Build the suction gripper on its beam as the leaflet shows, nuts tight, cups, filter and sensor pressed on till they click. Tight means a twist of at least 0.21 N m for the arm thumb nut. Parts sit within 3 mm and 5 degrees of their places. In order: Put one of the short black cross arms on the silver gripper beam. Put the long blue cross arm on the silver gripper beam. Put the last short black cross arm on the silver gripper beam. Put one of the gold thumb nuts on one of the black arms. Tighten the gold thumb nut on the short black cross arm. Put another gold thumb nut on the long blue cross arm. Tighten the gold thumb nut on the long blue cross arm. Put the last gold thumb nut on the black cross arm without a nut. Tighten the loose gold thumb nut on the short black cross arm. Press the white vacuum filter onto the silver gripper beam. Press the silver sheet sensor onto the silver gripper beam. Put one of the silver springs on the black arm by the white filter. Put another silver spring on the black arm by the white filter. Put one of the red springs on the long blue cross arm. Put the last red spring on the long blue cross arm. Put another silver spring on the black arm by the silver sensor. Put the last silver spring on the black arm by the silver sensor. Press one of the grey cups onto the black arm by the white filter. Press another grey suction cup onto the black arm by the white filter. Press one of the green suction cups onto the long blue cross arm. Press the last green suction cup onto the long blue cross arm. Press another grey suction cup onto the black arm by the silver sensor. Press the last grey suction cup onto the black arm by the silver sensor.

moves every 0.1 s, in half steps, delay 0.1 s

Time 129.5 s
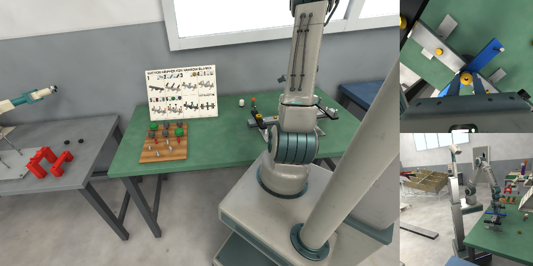C538 R599634442500600500559500580027e567510393

R500500500500604500500
R500500500502604501500
R500500500502606501500
R500500500500606500500
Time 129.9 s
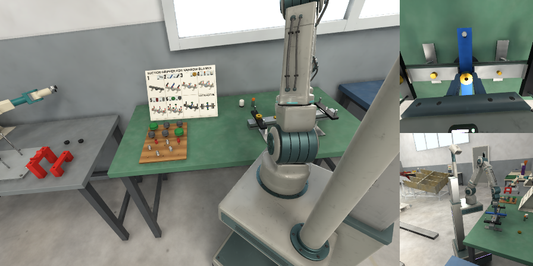C538 R599634442500600500599500515027e561511395

R500500500500604500500
R500500500500604500500e466510519
R500500500500604500500
R500500500500604500500
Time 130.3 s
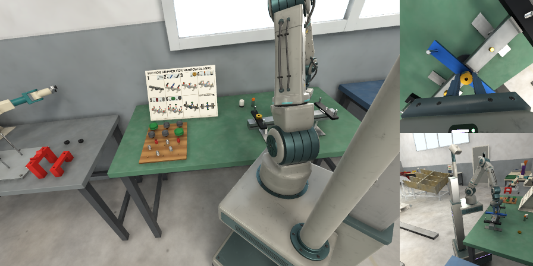C538 R599634442500600500580500440027e555513398

R500500500500606500500
R500500500500606500500
R500500500502604501500
R500500500502604501500
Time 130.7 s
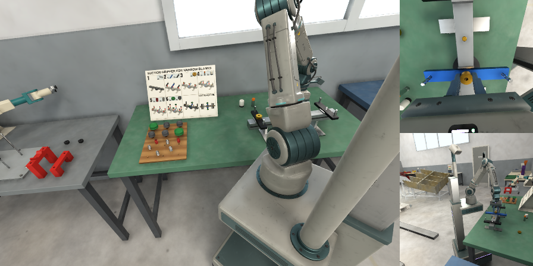C538 R599634443500600500514500401027e548516403

R500500500500604500500
R500500500500606500500e458528526
R500500500500606500500
R500500500500604500500
